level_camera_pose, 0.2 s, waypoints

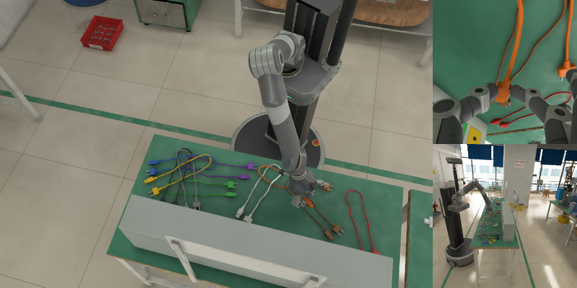R 301 1590 616, 28 93 -22, 65 -1 76, 16, tips 0 -22 175, 30 97 176, 0 17 177, -30 97 176. Base. Camera 2471, -4 87 49, 100 5 0
R575898404528593478565499576016t500500500i500500500m500500500r500500500 B500500500

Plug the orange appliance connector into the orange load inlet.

R564895399522593471581499558001t500534482m500451468
